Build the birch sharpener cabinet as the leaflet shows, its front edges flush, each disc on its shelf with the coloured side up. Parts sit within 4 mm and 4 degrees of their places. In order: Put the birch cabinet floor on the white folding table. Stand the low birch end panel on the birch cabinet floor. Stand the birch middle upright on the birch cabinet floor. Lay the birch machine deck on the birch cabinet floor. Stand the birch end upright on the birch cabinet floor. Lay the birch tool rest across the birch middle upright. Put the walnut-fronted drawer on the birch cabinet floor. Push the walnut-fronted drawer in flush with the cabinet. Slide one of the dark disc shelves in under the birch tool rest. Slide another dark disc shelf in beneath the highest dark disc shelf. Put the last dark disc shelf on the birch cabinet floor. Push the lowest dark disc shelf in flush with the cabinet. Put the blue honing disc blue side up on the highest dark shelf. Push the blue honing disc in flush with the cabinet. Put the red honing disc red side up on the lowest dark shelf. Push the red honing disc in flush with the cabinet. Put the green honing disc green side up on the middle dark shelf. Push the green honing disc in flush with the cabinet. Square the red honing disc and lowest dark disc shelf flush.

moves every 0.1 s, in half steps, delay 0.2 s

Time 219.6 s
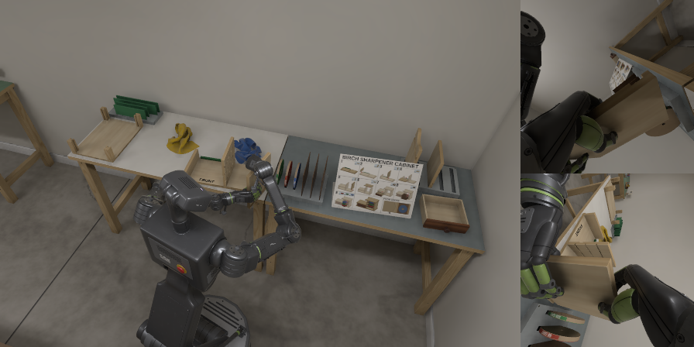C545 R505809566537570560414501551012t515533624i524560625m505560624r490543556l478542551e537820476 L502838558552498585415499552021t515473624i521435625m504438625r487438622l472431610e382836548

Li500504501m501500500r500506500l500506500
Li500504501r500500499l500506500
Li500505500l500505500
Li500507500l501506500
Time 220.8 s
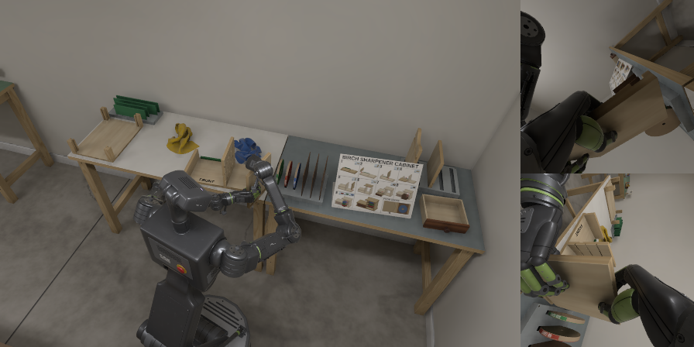C545 R505810566537570560414501551012t515533624i524560626m504560624r490543556l478542551e537820476 L502838558552498585415499552012t515471624i521444626m504443625r488443621l472445610e382836548

hold
hold
R506496492504500508500 L498496498504500506500
R514496488510500514500 L498496498508500514500
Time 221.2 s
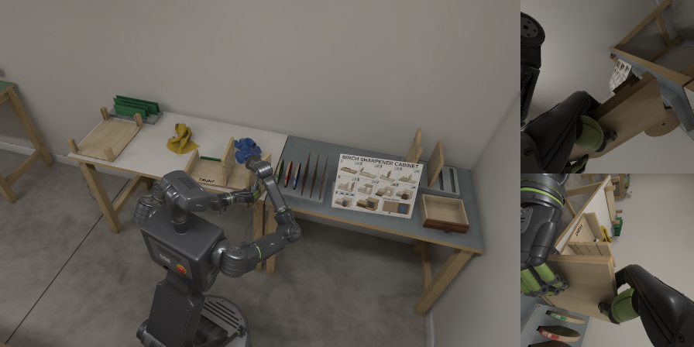C545 R505809567537570560414501551012t515533624i523561626m506560624r490543556l478542551e537820476 L502838558552498585415499552012t515471624i519444626m504444625r488444621l472446610e382836549

R522498482514500520500 L498496500512500520500
R528500479517500526500 L496498500517498526500
R530502477519498530500 L496496500519498528500
R530504477519498532500 L496496500517500530500
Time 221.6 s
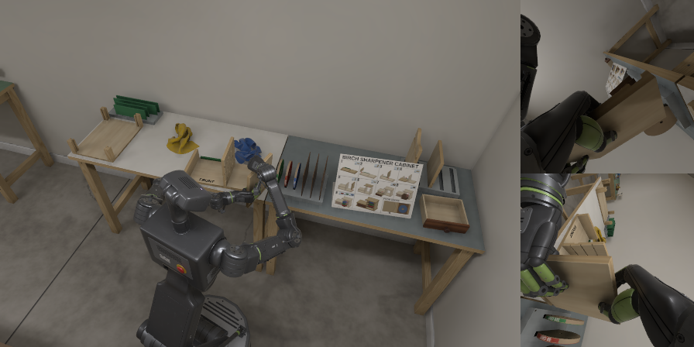C545 R507810565531570565415490551012t515533624i523560626m507560624r490543556l478542551e538825471 L501838558553498585416487552012t515471624i519444626m504444625r488444621l472446610e383831551

R530506477519500532500 L494496500517500530500
R530508479521500530500 L494496500519498530500e524446520
R528510479521498530500 L494496500519498530500
R528512479521498530500 L494496502519498530500
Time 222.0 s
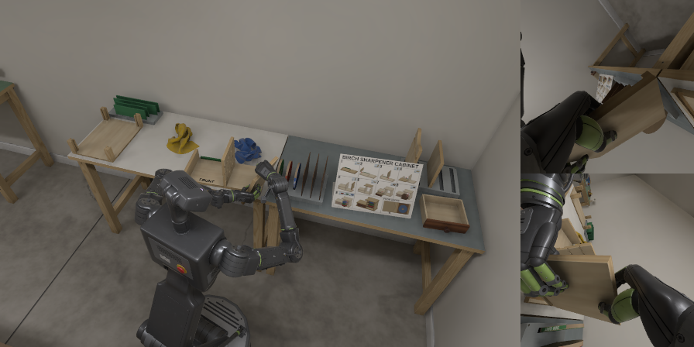C545 R513811562514566574420463548012t515533624i523561626m507560624r490543556l478542551e539836460 L501838559553498585421461548012t515471624i519444626m504444625r488444621l472446610e387820556

R526516481519500530500 L494496502519498530500
R526516483519500530500 L494496502517498530500
R522516484519498528500 L494496500517498528500
R520516486516500524500 L494496502514498524500
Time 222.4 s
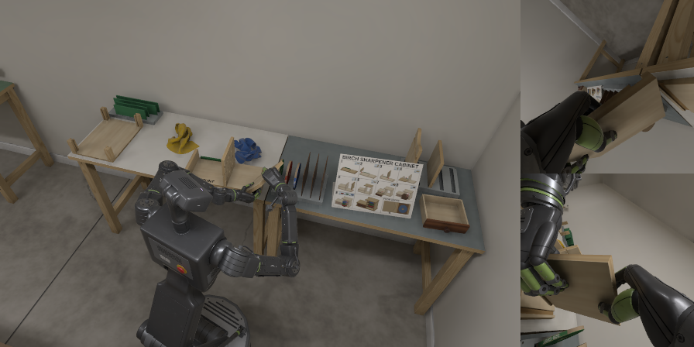C545 R518815558498554584433437539012t515533624i523561626m507560624r490543556l478542551e534849448 L500837559553498585435434538012t515471624i519444626m504444625r488444621l472446610e395807560

R512508492510500516500 L494496502508498514500t503464484i500523489r500503499l501504499
hold
hold
Li497521490
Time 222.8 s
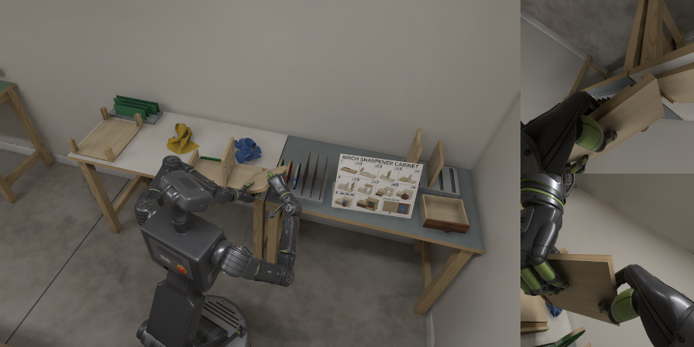C545 R521818556490545589443424532012t516533624i523561626m507560624r490543556l478542551e530853444 L500837559553498585446422532012t515471624i520444626m504444625r488444621l471446610e398803560

R500496496t498519493i499490497m499489495
R504502494504500506500t499507498i500497499m500496498 L496498500502498504500
R510508492508500512500t500499500i500501500m500501500 L496498500508498512500
R512512490512500518500t499497500i499503500m500503500 L496496500512498518500
